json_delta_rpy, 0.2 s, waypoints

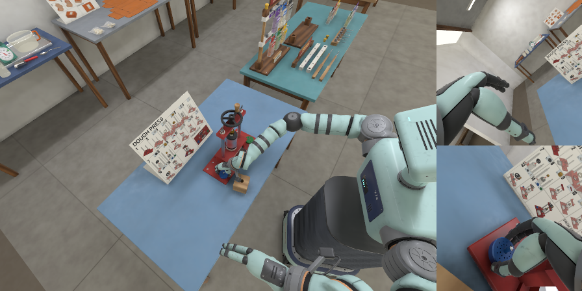R 682 -104 25, 0 1 -100, 99 -15 0, 43, tips 13 10 104, 18 66 105, 3 65 105. L 546 314 500, 40 -9 -91, -89 19 -41, 81, tips 13 10 103, 18 -89 104, 3 -89 105. Base. Camera 571 360 1019, 15 -53 -83, -98 -19 -5

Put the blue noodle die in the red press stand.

{"right": {"position": {"x": 0.0, "y": 0.7, "z": -0.7}, "rotation": {"roll": 0.0, "pitch": 0.1, "yaw": 0.0}, "grip": 0.49, "thumb": {"thumb_x": 0.0, "thumb_y": 0.4, "thumb_z": 0.0}}, "left": {"position": {"x": 0.8, "y": -0.2, "z": 0.3}, "rotation": {"roll": 0.2, "pitch": 0.2, "yaw": -0.1}, "thumb": {"thumb_x": 0.2, "thumb_y": -0.3, "thumb_z": 0.1}, "index": {"index_x": -0.1, "index_y": -0.2, "index_z": 0.6}, "middle": {"middle_x": 0.1, "middle_y": -0.2, "middle_z": 0.0}}, "base": {"forward": -0.3, "left": 1.0, "turn_left": 0.0}}
